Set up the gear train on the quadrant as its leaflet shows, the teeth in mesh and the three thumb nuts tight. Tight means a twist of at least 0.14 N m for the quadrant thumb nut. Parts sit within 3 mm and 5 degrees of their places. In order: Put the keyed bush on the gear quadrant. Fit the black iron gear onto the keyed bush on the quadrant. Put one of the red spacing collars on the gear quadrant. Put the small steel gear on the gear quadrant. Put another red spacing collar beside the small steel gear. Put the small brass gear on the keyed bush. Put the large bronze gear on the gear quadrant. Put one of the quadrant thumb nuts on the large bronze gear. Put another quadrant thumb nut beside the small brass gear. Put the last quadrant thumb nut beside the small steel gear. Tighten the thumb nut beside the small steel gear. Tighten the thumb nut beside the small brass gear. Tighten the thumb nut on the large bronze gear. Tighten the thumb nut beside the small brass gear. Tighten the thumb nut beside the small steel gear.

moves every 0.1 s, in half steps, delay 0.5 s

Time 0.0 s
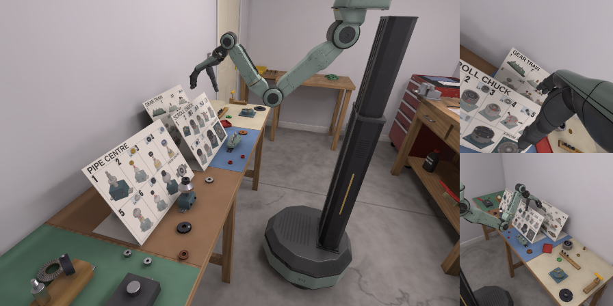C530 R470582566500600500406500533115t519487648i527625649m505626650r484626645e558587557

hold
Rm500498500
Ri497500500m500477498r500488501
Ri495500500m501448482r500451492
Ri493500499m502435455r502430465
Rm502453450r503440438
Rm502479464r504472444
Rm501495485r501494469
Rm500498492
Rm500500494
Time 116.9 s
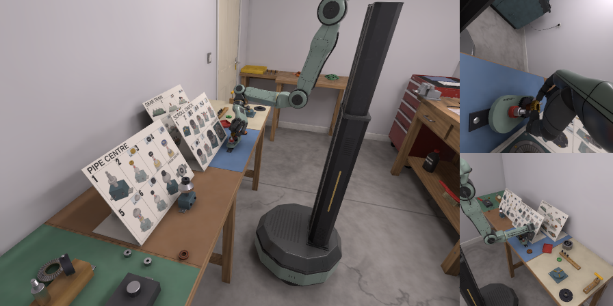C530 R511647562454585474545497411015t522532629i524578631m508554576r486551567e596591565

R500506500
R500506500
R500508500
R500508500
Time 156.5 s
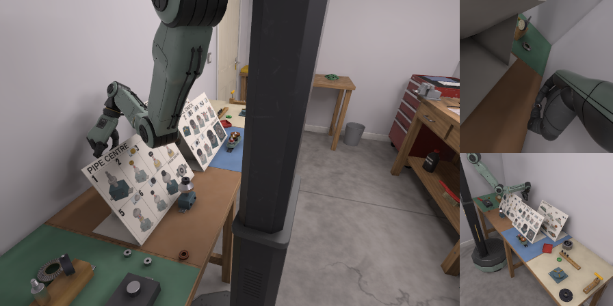C530 R381624460487598514458507410008t522537628i524573631m508554576r487552567e453581416

R515422469510524516500
R516430471509522515500
R514438473507518513500
R513448477507514513500
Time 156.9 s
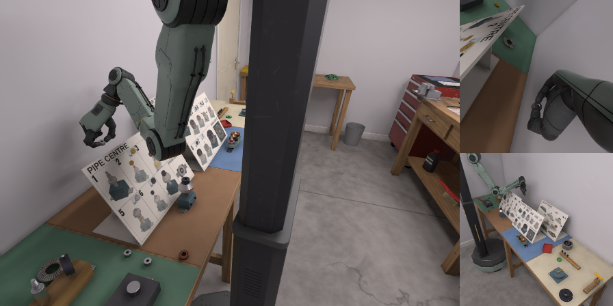C530 R381609455481596522442507419008t522537628i524573631m508554576r487552567e458585410

R512458482507512511500
R511466486504510508500
R508474491502506507500
R505484494502504504500
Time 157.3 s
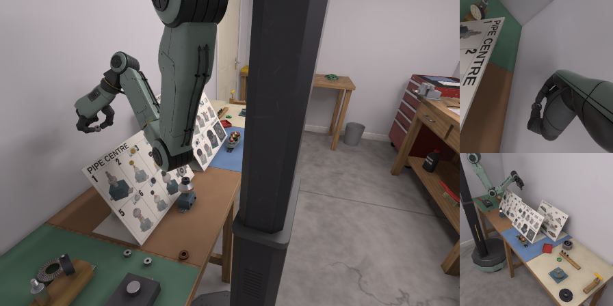C530 R385592448474591534427505432008t522537628i524573631m508554576r487552567e464588402

R503492497
R500496497500502500500
R500498500
R500500500
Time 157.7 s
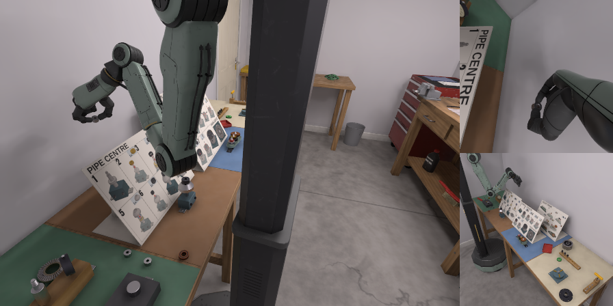C530 R387581444470586541420500440008t522537628i524573631m508554576r487552567e467590398

hold
B500500501
B500500506
B500500515
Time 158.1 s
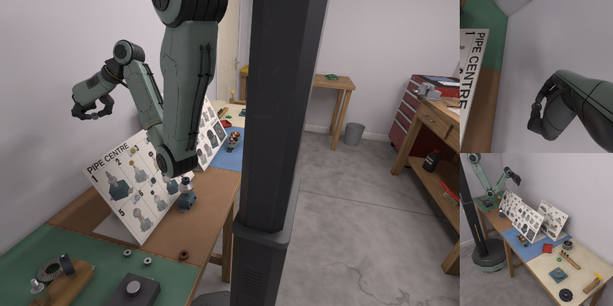C530 R388579443470586542419500442008t522537628i524573631m508554576r487552567e467590398

B500500523
B500500530
R498500499 B500500536
B500500543
R500500497 B500500549
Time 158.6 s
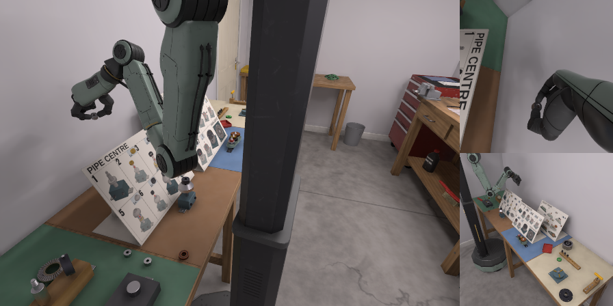C530 R387579442469586541420500441008t522537628i524573631m508554576r487552567e467590397

B500500554
B500500557
B500500561
R500498500500498500500 B500500564
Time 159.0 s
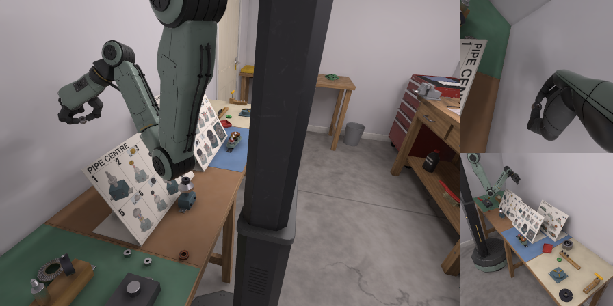C530 R381579430465586538426500433008t522537628i524573631m508554576r487552567e464590393

B500500565
R500500500 B500500565
B500500565
Rt502506498 B500500564
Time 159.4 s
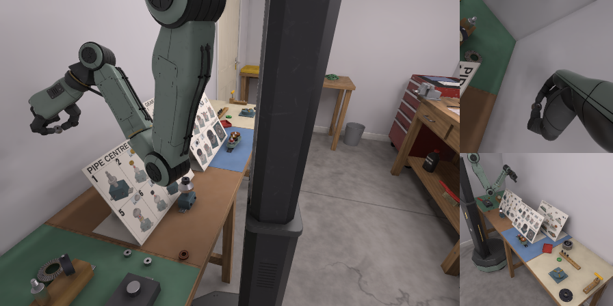C530 R373579408459586532438500421008t522537628i524573631m508554576r487552567e461590386

B500500562
B500500558
B500500554
B501500549
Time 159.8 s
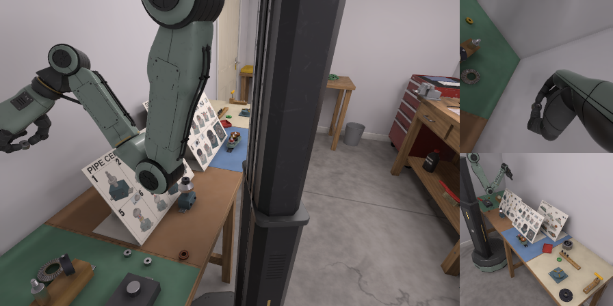C530 R368579385454586524454500411008t522537628i524573631m508554576r487552567e460590380

B501500543
B500500537
B500500531
B500500524
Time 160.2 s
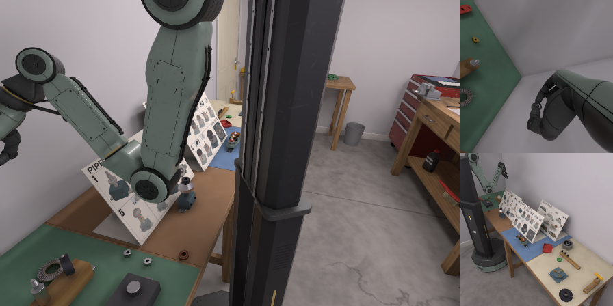C530 R369579359451586515472500404008t523537628i524572631m508554576r487552567e459590371

R500500503 B500500516
R499500504 B500500507
B497500502
B490500500
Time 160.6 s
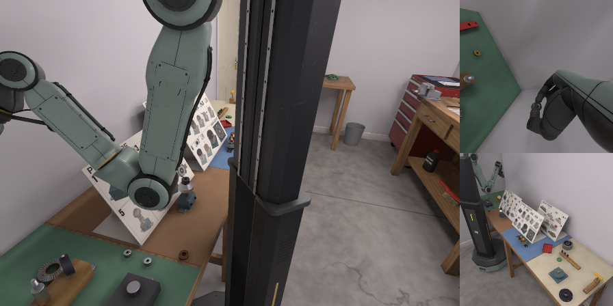C530 R372579340449586508485500401008t523537628i524572631m508554576r487552567e460590365

B481500499
B471500499
B463500499
B456500499
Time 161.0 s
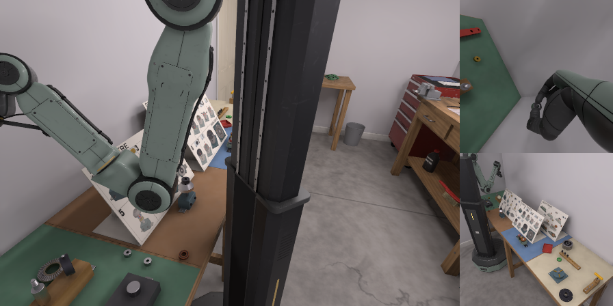C530 R374579334449586505490500400008t523537628i524572631m508554576r487552567e461590363

B450500499
B445500499
B443500499
B441500500
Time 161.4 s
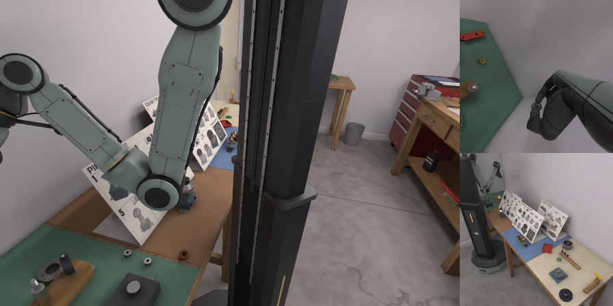C530 R380579337449586505491500400008t523537628i524572631m508554576r487552567e467590367

B442500500
R500500500500502500500 B444500500
R498500499 B447500500
B452500500
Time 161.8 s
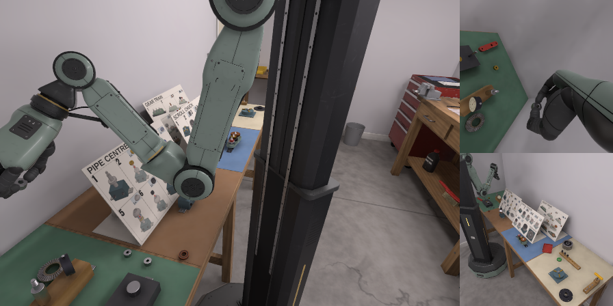C530 R402579350449586505490500400008t523537628i524572631m508554576r487552567e492590381

B459500500
B467500500
B475500500
B484500500
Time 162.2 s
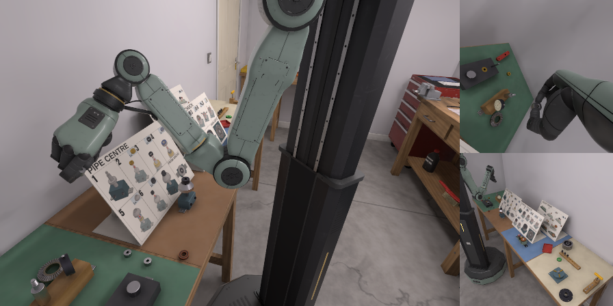C530 R423579361449586505490500401008t523537628i524572631m508554576r487552567e509590390

hold
hold
hold
Rt500506498i502492496
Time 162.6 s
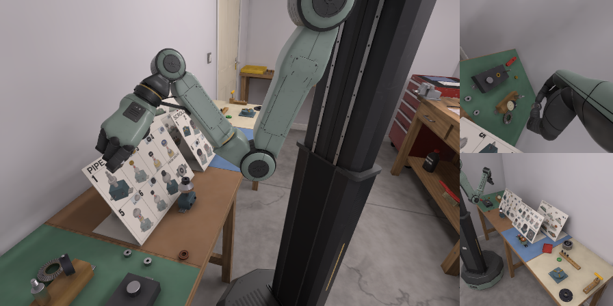C530 R439579370449586505489500401008t523537628i524572631m508554576r487552567e525590399

hold
hold
R506500515
R512504533
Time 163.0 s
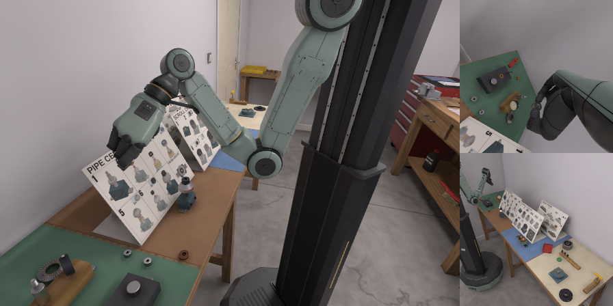C530 R442579372449586505489500401008t523537628i524572631m508554576r487552567e529590401

R521510563500504500500
R532512591500506500500
R541514605501510498500
R543516612503514500500
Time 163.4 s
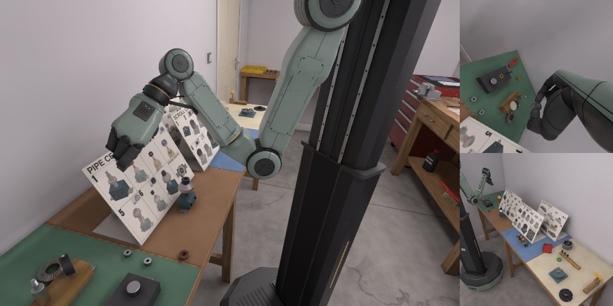C530 R443579372449586505490500401008t523537628i525572631m508554576r487552567e529590401

R540518612503518500500
R540520610503522497500
R540520610503524497500
R540520612504526498500
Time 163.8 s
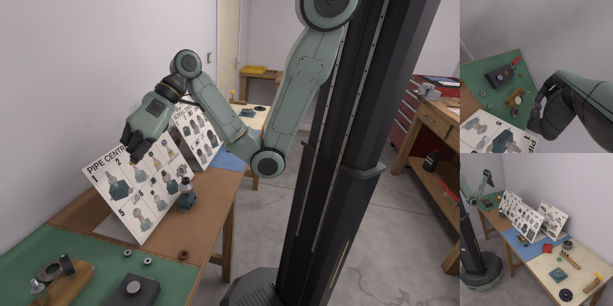C530 R448581388449586506486499401008t523537628i525572631m508554576r487552567e537591405

R540522612505530497500
R540522610504532495500
R538522608503534497500
R538524608504536498500
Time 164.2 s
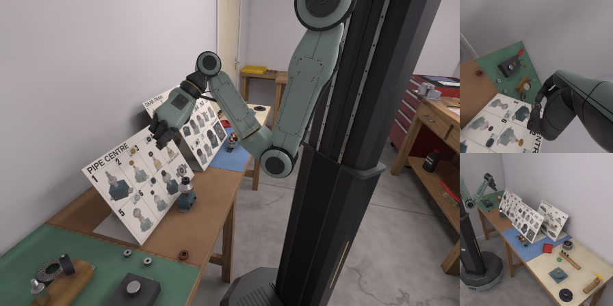C530 R457585413450586514473500404008t523537628i525572631m508554576r487552567e545592406

R538524608504538498500
R538524608504538498500
R538524608504540498500
R537526607504542498500
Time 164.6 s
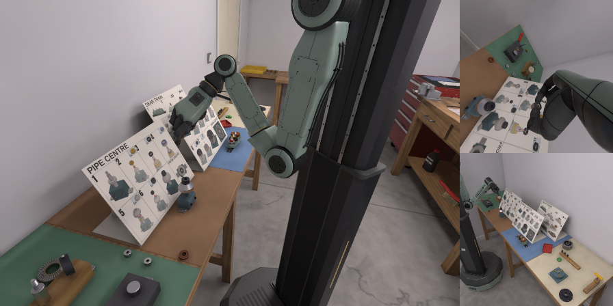C530 R466589438456586525452501412008t523537628i525572631m508554576r487552567e548593406

R535526606506542499500
R535526606506542499500
R533526605506544499500
R533526605506544499500
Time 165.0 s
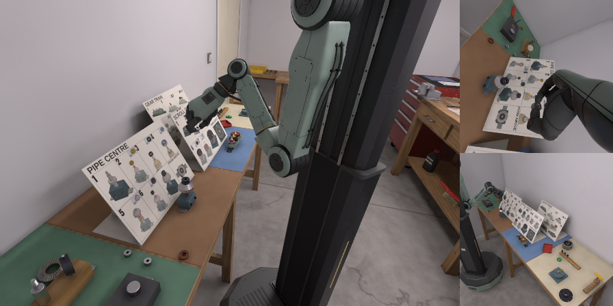C530 R475595463464586537430501429008t523537628i525572631m508554576r487552567e550593408

R533528602506544499500
R532528601506546499500
R532530601506546499500
R533532599506546499500
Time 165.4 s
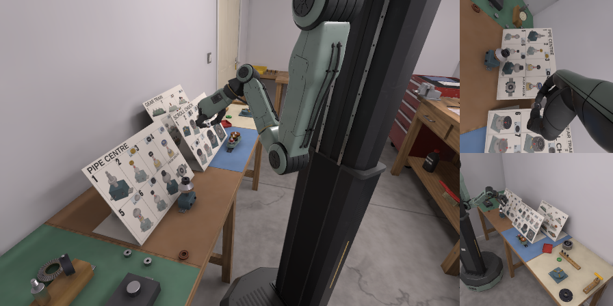C530 R483601487478585547411502454008t523537628i525572631m508554576r487552567e550592410

R530530599503548500500
R528532598500548500500
R528532598496546502500
R528532595490544502500
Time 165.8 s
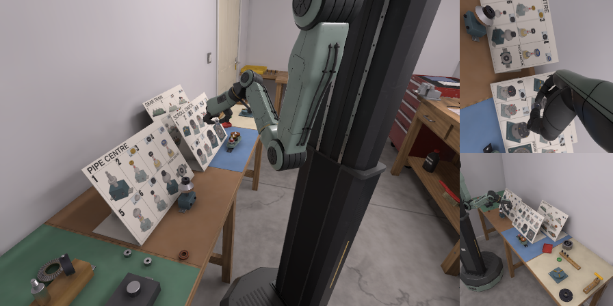C530 R491607510495584553401503486008t523537628i525572631m508554576r487552567e549592415

R528532592485544506500
R528532590480544509500
R527534587476542514500
R527534581475538518500
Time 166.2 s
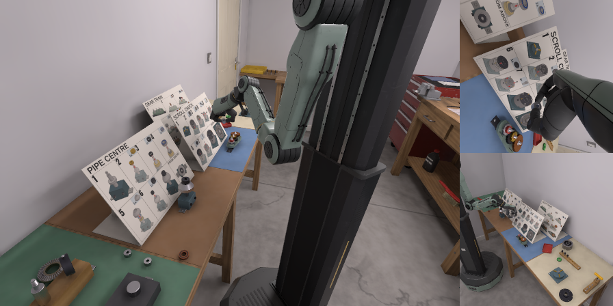C530 R499615531514585551402503522008t523537628i525572631m508554576r487552567e546590425

R526534573477536522500
R522534565478532524500
R520536555479528522500
R519536546482524522500
